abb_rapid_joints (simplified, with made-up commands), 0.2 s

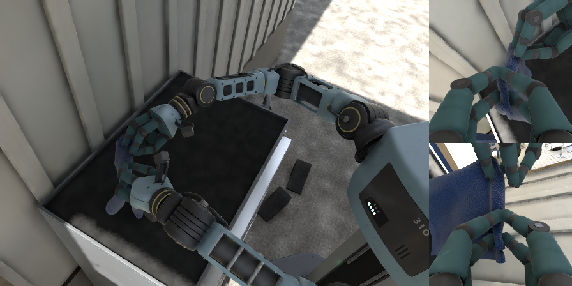R joints 21 71 -13 103 101 -27 -13, 616 -333 185, 85 47 -22, 31 -11 95, 0, tips 19 -3 131, 19 6 133, -19 6 131, -19 -13 130. L joints 77 -18 -48 40 -112 44 -143, 634 -250 197, 41 -81 -41, -87 -21 -44, 0, tips 19 2 131, 19 -6 133, -19 -4 130, -19 15 130. Torso joints 733. Camera 618 143 793, -25 -57 -78, -95 28 10
T_ROB_R: MoveAbsJ [20.9,70.9,-13.5,102.5,100.8,-27.4,-12.8], v10, fine, tool0;
T_ROB_R: g_MoveTo 0.0;
T_ROB_R: Set_thumb [18.6,-2.6,130.7];
T_ROB_R: Set_index [18.6,6.0,133.0];
T_ROB_R: Set_middle [-18.6,6.4,131.3];
T_ROB_R: Set_ring [-18.6,-13.0,129.6];
T_ROB_L: MoveAbsJ [76.8,-17.8,-48.0,40.3,-112.3,44.5,-143.2], v10, fine, tool0;
T_ROB_L: g_MoveTo 0.0;
T_ROB_L: Set_thumb [18.6,2.3,131.2];
T_ROB_L: Set_index [18.6,-6.5,132.8];
T_ROB_L: Set_middle [-18.6,-4.0,130.3];
T_ROB_L: Set_ring [-18.6,14.5,129.9];
Set_torso [733.2];

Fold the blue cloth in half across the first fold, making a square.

T_ROB_R: MoveAbsJ [20.7,71.0,-13.3,102.6,100.8,-27.3,-12.8], v10, fine, tool0;
T_ROB_R: Set_thumb [18.6,26.3,109.8];
T_ROB_R: Set_index [18.6,-39.0,92.4];
T_ROB_R: Set_middle [-18.6,-33.8,96.2];
T_ROB_R: Set_ring [-18.6,26.1,101.5];
T_ROB_L: MoveAbsJ [76.6,-17.5,-48.2,41.2,-112.7,44.7,-142.4], v20, fine, tool0;
T_ROB_L: Set_thumb [18.6,-28.5,108.4];
T_ROB_L: Set_index [18.6,38.4,92.9];
T_ROB_L: Set_middle [-18.6,33.8,97.3];
T_ROB_L: Set_ring [-18.6,-24.8,101.3];
